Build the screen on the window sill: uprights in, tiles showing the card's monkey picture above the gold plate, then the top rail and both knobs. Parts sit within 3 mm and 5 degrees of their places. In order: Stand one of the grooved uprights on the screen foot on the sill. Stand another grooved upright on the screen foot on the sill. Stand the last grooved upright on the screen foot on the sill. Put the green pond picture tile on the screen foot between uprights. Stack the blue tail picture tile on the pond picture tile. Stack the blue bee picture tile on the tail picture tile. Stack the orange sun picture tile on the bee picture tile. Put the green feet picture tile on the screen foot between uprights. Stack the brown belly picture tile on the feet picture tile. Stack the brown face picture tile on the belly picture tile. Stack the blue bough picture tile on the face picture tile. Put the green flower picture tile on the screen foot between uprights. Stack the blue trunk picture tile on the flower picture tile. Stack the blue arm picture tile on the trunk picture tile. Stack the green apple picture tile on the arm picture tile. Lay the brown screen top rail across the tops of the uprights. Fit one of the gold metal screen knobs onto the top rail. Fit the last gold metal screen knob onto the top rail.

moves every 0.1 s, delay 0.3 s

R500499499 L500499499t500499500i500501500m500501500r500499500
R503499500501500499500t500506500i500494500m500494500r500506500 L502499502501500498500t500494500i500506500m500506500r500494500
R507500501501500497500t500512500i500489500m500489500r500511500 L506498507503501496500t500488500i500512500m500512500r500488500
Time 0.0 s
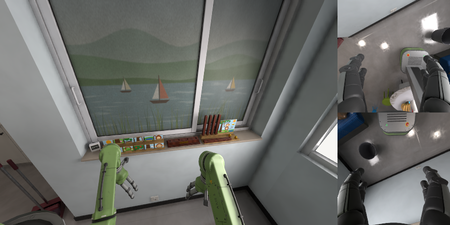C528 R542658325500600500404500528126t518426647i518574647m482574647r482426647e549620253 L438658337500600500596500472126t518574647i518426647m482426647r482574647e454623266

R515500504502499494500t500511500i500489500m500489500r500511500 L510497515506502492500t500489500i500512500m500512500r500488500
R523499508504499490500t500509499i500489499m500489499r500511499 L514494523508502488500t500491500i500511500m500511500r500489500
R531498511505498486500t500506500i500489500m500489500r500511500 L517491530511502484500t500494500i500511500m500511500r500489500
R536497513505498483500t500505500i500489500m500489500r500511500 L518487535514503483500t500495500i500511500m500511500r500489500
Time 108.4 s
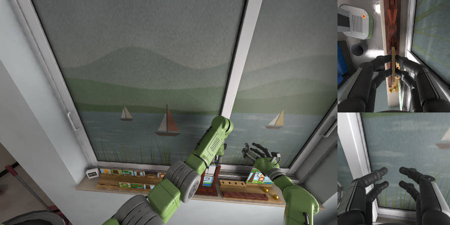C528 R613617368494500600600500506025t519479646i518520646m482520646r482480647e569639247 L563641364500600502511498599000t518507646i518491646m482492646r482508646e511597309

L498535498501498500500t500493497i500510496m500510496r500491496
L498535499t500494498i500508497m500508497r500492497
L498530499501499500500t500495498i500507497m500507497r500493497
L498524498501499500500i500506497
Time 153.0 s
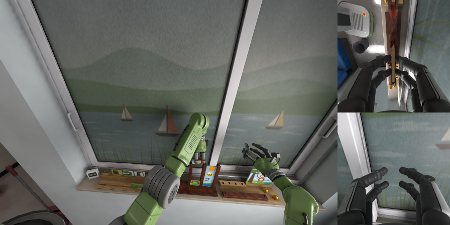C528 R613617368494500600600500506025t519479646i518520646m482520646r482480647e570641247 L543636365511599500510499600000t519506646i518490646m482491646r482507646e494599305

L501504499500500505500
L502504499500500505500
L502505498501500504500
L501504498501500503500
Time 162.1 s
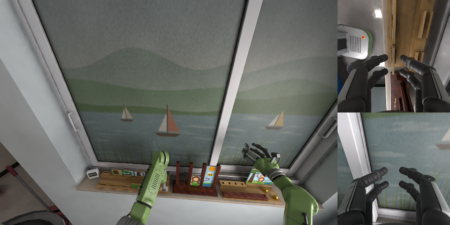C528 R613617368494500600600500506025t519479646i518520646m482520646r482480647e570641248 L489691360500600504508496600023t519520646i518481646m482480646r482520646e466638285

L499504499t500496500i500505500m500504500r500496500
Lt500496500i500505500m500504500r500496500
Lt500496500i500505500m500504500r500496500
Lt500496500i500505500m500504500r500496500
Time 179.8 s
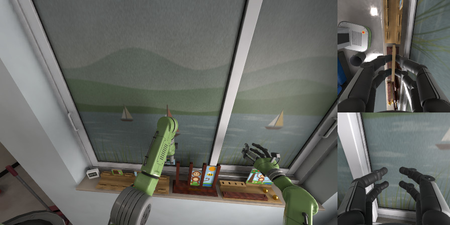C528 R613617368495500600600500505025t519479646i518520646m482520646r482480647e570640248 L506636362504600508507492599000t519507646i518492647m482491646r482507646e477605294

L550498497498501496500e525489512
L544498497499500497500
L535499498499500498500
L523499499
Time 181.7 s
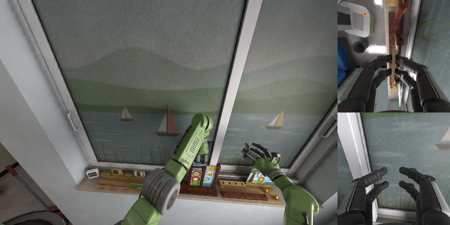C528 R613617368494500600600500506025t519479646i518520646m482520646r482480647e570640247 L544634361510599502508498600000t519507646i518492647m482491646r482507646e494597301

hold
hold
hold
L499499501
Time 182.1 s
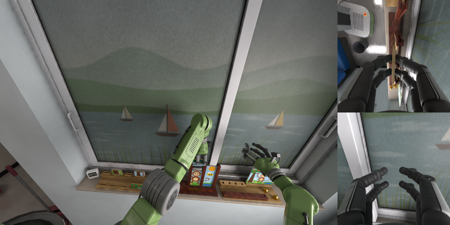C528 R613617368494500600600500506025t519479646i518520646m482520646r482480647e570640247 L544634361510599502508498600000t519507646i518492647m482491646r482507646e493598301

L499499503
L499499504
L499500504
L499500504499499499500
L499499504
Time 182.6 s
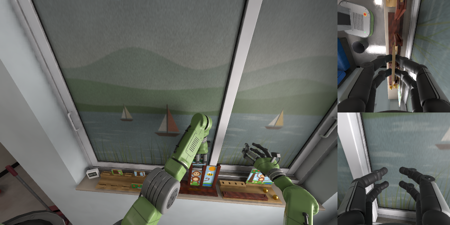C528 R613617368494500600600500506025t519479646i518520646m482520646r482480647e570640247 L544634362510599501508498600000t519507646i518492647m482491646r482507646e494597302

L499498505
L499499504
L499501503
L499503501
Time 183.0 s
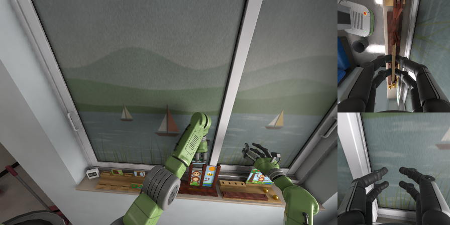C528 R613617368494500600600500506025t519479646i518520646m482520646r482480647e570640247 L544634365511599500507499600000t519507646i518492647m482491646r482507646e494596304

L498503500
L497503499
L495502499
L494502499
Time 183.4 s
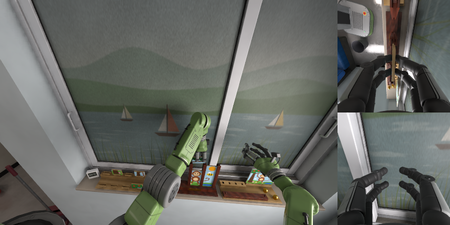C528 R613617368494500600600500506025t519479646i518520646m482520646r482480647e570640247 L544635365511599500507499600000t519507646i518492647m482491646r482507646e494597305

L496502499500500502500
L499503498500500504500
L501503498500500505500
L502504499500500505500
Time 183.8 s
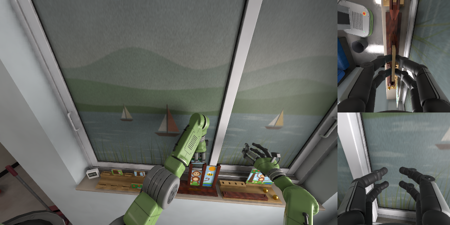C528 R613617368494500600600500506025t519479646i518520646m482520646r482480647e570640247 L543637366510600501507499600000t519507646i518492647m482491646r482507646e494598305

L501504499500500504500
L501504499501500503500
L500504498501500502500
L500503498m500531480r500470481
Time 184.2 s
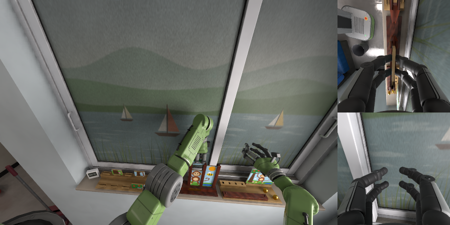C528 R613617368494500600600500506025t519479646i518520646m482520646r482480647e570640247 L544639365503600500507500600000t519507646i518492647m482491646r482507646e497596305

L499501499500500501500
hold
hold
L498500499
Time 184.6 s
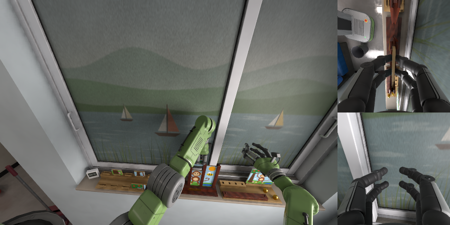C528 R613617368494500600600500506025t519479646i518520646m482520646r482480647e570640247 L544640365501600501507499600000t519507646i518492647m482492646r482507646e498596305

Lt500481490i500529483m500527484r500473484
L498503498t500485493i500523488m500522489r500479489
L498508498501500500500t500488494i500518491m500517491r500483491
L498515498502500500500t500491496i500515493m500514493r500487493
L498519498502501500500t500492497i500513495m500512495r500489495
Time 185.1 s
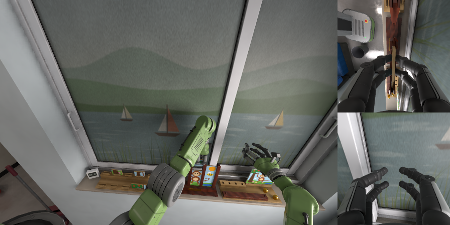C528 R613617368494500600600500506025t519479646i518520646m482520646r482480647e570640247 L544641365500600501507499600000t519507646i518492647m482491646r482507647e498596305

L498520498t500493498i500511496m500510496r500490496
L499517499501500499500t500494497i500510496m500508496r500491496
L499511499t500494497i500509496r500492496
L498506499t500495497m500507497r500493497
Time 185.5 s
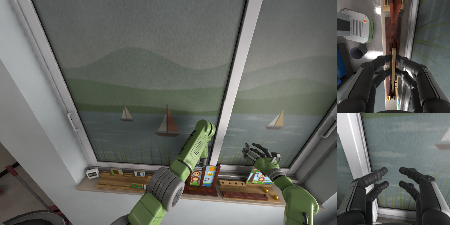C528 R613617368494500600600500506025t519479646i518520646m482520646r482480647e570640247 L544647365500600503508497600001t519508647i518491647m482491646r482508647e497602304

Lt500495498i500508497
Li500507497m500506498r500494498
hold
Lt500495498
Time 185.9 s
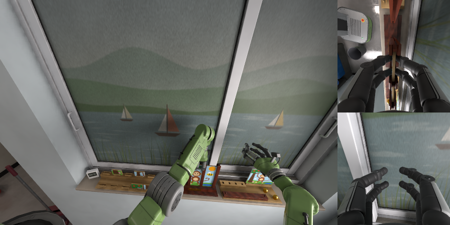C528 R613617368494500600600500506025t519479646i518520646m482520646r482480647e570640247 L544652365501600503507497600002t519509647i518491647m482491646r482508647e497605303

Lt500496499i500505498m500505498r500495498
Lt500499499i500502499m500502499r500498499
L498497499t500501500i500499500m500499500r500501500
L498490499t500502500i500499500m500499500r500501500
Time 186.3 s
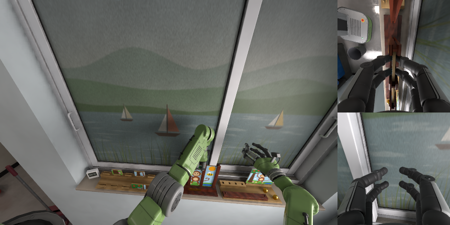C528 R613617368494500600600500506025t519479646i518520646m482520646r482480647e570640247 L544652365501600503507497600002t519509647i518491647m482490646r482509647e497605303

L497482499t500502500i500498500m500498500r500502500
L491474499t500502500i500498500m500497500r500503500
L483472499t500505500i500494500m500494500r500506500
L470476501501500500500t500510500i500490500m500489500r500510500
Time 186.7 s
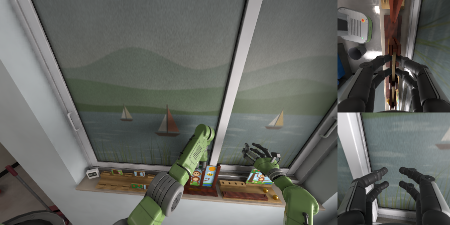C528 R613617368494500600600500506025t519479646i518520646m482520646r482480647e570640247 L544649365501600503507497600006t519511647i518489648m482489647r482510647e497603303

L459484502t500511500i500489499m500489500r500511500
L450492502501500501500m500493500
L445498502502500501500
L443501502
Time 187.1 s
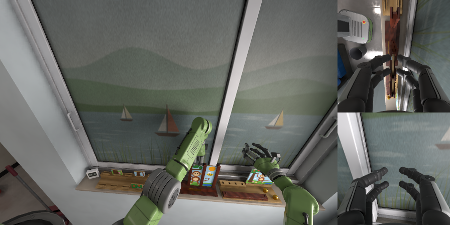C528 R613617368494500600600500506025t519479646i518520646m482520646r482480647e570640248 L533639366501600505507495600023t519520647i518481647m482480647r482519647e490599302

L442502503501500500500
L443503504501501500500t500500499e472503491
L443506504
Re500498501 L445510505500500501500e477511496
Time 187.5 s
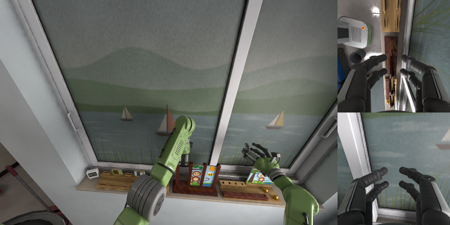C528 R613617368494500600600500506025t519479646i518520646m482520646r482480647e570640248 L511638367501600507507493599031t519524647i518477647m482477647r482523647e478602297

L447514506
L447518507
L448521508
L449523508499500501500
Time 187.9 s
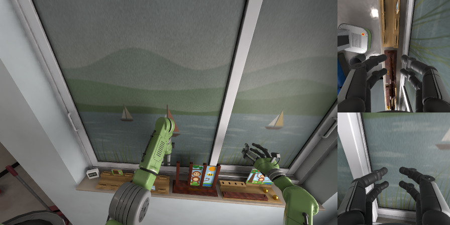C528 R613617368494500600600500506025t519479646i518520646m482520646r482480647e570640248 L491642369501600508508492599031t519524646i518476647m482477647r482523647e468606294

L450522507
L449522508
L449522508499499500500
L449522508
